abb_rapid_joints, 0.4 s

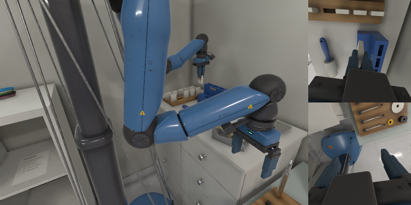R joints 18 -17 129 0 -112 -18, 305 -290 133, 0 0 -100, 0 -100 0, 94. L joints 15 26 89 0 -113 75, 566 343 197, 3 1 -100, 100 -1 3, 11. Torso joints 845. Base. Camera -62 -545 512, 28 86 -42, 94 -34 -7
T_ROB_R: MoveAbsJ [18.3,-17.2,129.1,0.0,-111.9,-18.3], vmax, fine, tool0;
T_ROB_R: g_MoveTo 94.0;
T_ROB_L: MoveAbsJ [14.6,26.0,89.0,-0.2,-113.2,74.5], vmax, fine, tool0;
T_ROB_L: g_MoveTo 11.0;
Set_torso [845.0];
Set_base [0.0,0.0,0.0];

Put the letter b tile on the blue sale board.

T_ROB_R: MoveAbsJ [18.3,-17.3,129.3,0.0,-111.9,-18.3], vmax, fine, tool0;
T_ROB_L: MoveAbsJ [12.0,37.3,70.4,0.0,-107.3,85.0], vmax, fine, tool0;
T_ROB_L: g_MoveTo 0.4;
Set_base [0.2,0.1,0.0];
